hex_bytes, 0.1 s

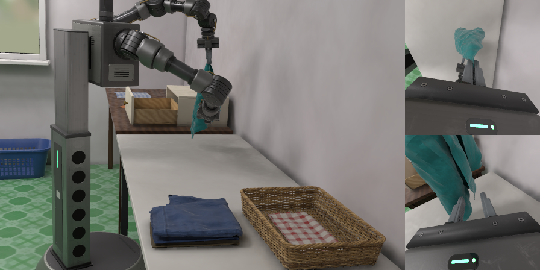R 70 495 2348, 12 35 93, 99 0 -13, 36. L 47 217 2410, 10 99 7, 99 -10 -4, 2. Base. Camera 666, 1 24 97, 100 -6 0

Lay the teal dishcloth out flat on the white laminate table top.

80280285C800800800AF8800800800800800800F90800800800
